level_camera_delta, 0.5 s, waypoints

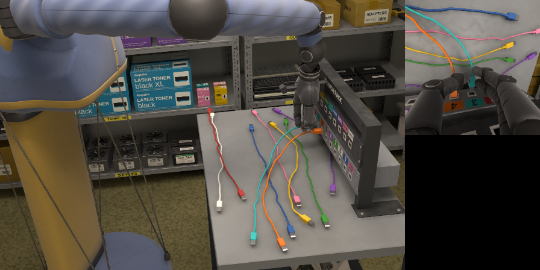R 269 722 1328, -1 98 22, -3 -22 98, 5, tips 0 -16 176, 15 7 178, -15 16 179. Base. Camera 802, -3 49 87, 100 7 0

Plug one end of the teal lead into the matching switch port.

R511500501502502501495t500507497i500494497m500492497 B500500500
